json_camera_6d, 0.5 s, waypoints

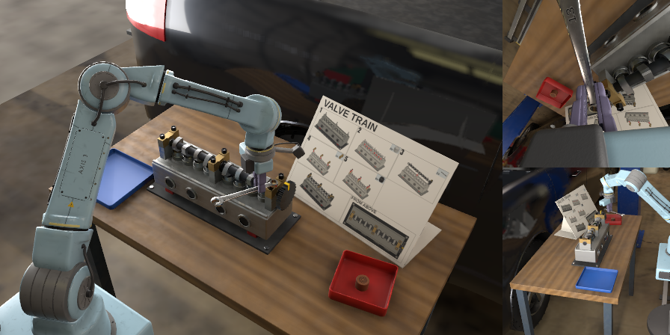R 23 45 1212, 2 83 56, -41 -51 76, 12. Base. Camera 1030, 0 -77 -64
{"arm": {"position": [0.023, 0.045, 1.212], "rotation": [-0.911, 0.250, -0.328, -0.412, -0.505, 0.758], "gripper": 0.012}, "base": [0.000, 0.000, 0.000]}

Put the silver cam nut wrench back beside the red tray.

{"arm": {"position": [0.081, 0.179, 1.170], "rotation": [-0.225, 0.602, -0.766, -0.970, -0.064, 0.234], "gripper": 0.000}, "base": [0.000, 0.000, 0.000]}
